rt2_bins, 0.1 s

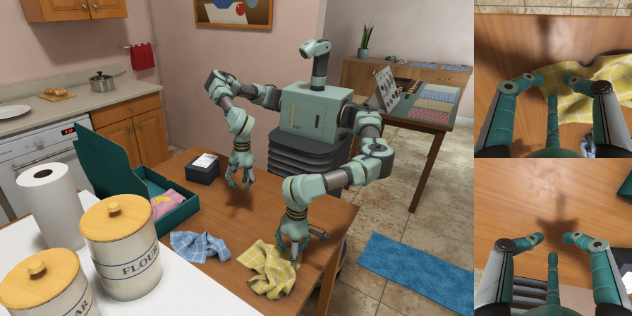R 529 -47 111, 0 0 -100, -21 -98 0, 36, tips 0 -26 147, 22 13 146, -22 13 146. L 633 223 25, 0 0 -100, 86 51 0, 36, tips 0 26 146, 22 -13 146, -22 -13 146. Base. Camera 1215 463 710, -69 -53 -50, -61 80 -1

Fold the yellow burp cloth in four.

0 128 128 128 128 128 128 190 128 128 128 128 128 128 128 128 128 128 128 126 128 128 128 190 128 128 128 128 128 128 128 128 128 128 128 128
